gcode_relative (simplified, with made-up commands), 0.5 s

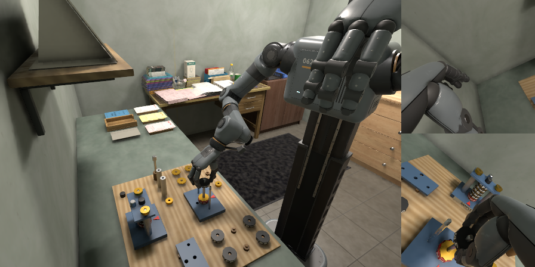R 496 -181 127, 1 1 -100, 97 -22 1, 38, tips 17 19 124, 26 73 124, 6 74 124, -13 42 56. L 579 181 587, 0 0 -100, -100 -1 0, 96, tips 17 13 122, 29 -106 123, 6 -107 125, -18 -107 121. Base. Camera 917 281 674, -57 -66 -48, -76 65 1

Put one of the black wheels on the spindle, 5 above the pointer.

T1 G91 G1 X0.2 Y0.3 Z-55.2 A0.0 B0.0 C0.0 S23.3
